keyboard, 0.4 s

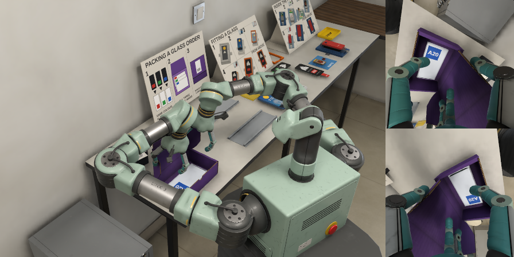R 11 977 1241, -22 96 16, -11 14 -98, 91, tips 0 -53 147, 45 26 146, -49 26 146. L -82 977 1122, -21 96 18, -93 -14 -34, 90, tips 0 53 146, 45 -26 147, -47 -26 147. Base. Camera 1134, 0 60 80, 100 0 0

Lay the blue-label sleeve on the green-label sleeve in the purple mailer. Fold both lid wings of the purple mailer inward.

R> d11 s3 q16 x5 middle 1 0 0 L> d6 s10 e16 x3
